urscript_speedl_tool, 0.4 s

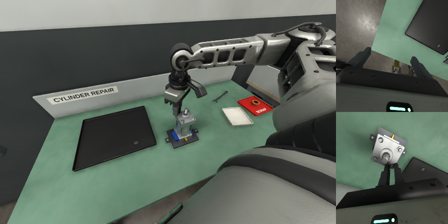R 37 321 326, 0 100 -1, -53 0 -85, 13. L -409 224 77, 0 100 0, 84 0 54, 110. Base. Head -33 45. Camera 476, 0 71 71, 100 0 0

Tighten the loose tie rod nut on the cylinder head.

speedl(in_tool([0.001, 0.000, 0.000, 0.00, 0.00, 0.01]), a=5) # right
rq_move(189) # right
speedl(in_tool([0.000, 0.000, 0.000, 0.00, 0.00, 0.00]), a=5) # left
rq_move(0) # left
set_base([0.000, 0.000, 0.000])
set_head([0.00, 0.00])
